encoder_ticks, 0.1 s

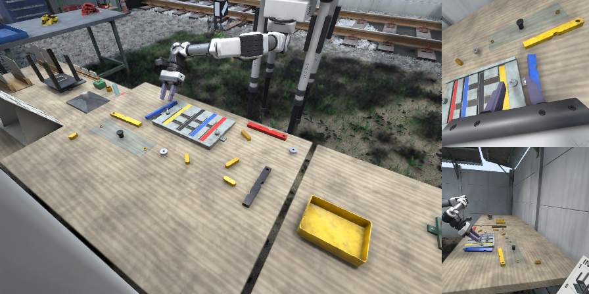R joints -7 104 102 103 123 88 -95, 765 -321 84, 71 10 -70, -2 -99 -17, 42. Torso joints 624. Base. Camera 1379 357 615, -61 -38 -70, -52 85 0
1971,3234,3212,3220,3448,3045,966,42,624,0,0,2048

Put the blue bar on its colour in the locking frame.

2040,3232,3244,3175,3448,3054,1031,48,624,0,0,2048
